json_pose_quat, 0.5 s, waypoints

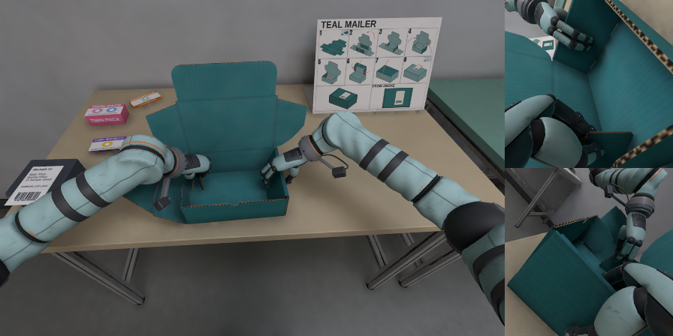R 513 -63 36, -2 19 -98, -9 98 19, 30, tips 13 18 104, 18 60 105, 3 61 106. L 525 139 54, 37 20 -91, -47 88 0, 0, tips 13 -34 103, 17 -43 104, 4 -43 104. Base. Head 0 42. Camera 137 0 526, 66 0 -75, 0 -100 0
{"right": {"position": [0.513, -0.063, 0.036], "rotation": [0.006, 0.046, -0.994, -0.095], "gripper": 0.030, "thumb": [0.013, 0.018, 0.104], "index": [0.018, 0.060, 0.105], "middle": [0.003, 0.061, 0.106]}, "left": {"position": [0.525, 0.139, 0.054], "rotation": [0.210, -0.239, 0.947, 0.052], "gripper": 0.000, "thumb": [0.013, -0.034, 0.103], "index": [0.017, -0.043, 0.104], "middle": [0.004, -0.043, 0.104]}, "base": [0.000, 0.000, 0.000], "head": [-0.001, 0.734]}

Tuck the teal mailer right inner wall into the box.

{"right": {"position": [0.516, -0.067, 0.036], "rotation": [0.004, 0.047, -0.997, -0.055], "gripper": 0.016, "thumb": [0.014, 0.033, 0.102], "index": [0.018, 0.054, 0.104], "middle": [0.003, 0.055, 0.104]}, "left": {"position": [0.525, 0.139, 0.053], "rotation": [0.208, -0.240, 0.947, 0.052], "thumb": [0.020, -0.061, 0.088], "index": [0.016, -0.025, 0.094], "middle": [0.004, -0.036, 0.101]}, "base": [0.000, 0.000, -0.001]}
